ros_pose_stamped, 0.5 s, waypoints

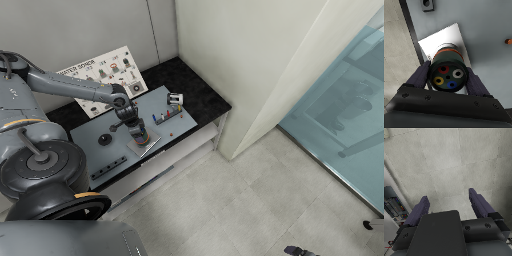R 454 -301 837, 0 0 -100, 0 -100 0, 94. L 202 542 883, 0 1 -100, 29 96 1, 77. Base. Head 55 59. Camera 199 55 1624, 29 41 -86, 82 -58 0
right_pose: {position: {x: 0.4545, y: -0.3010, z: 0.8372}, orientation: {x: -1.000, y: 0.000, z: 0.000, w: 0.000}}
right_gripper: {position: 0.0940}
left_pose: {position: {x: 0.2016, y: 0.5416, z: 0.8834}, orientation: {x: 0.149, y: 0.989, z: 0.003, w: 0.000}}
left_gripper: {position: 0.0766}
base: {forward: 0.0000, left: 0.0000, turn_left: 0.000}
head: {pan: 0.954, tilt: 1.037}

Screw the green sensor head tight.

right_pose: {position: {x: 0.4547, y: -0.3004, z: 0.8371}, orientation: {x: -1.000, y: 0.000, z: 0.000, w: 0.000}}
left_pose: {position: {x: 0.2017, y: 0.5433, z: 0.8832}, orientation: {x: 0.627, y: 0.779, z: 0.002, w: 0.002}}
left_gripper: {position: 0.0672}
base: {forward: 0.0001, left: 0.0000, turn_left: 0.000}
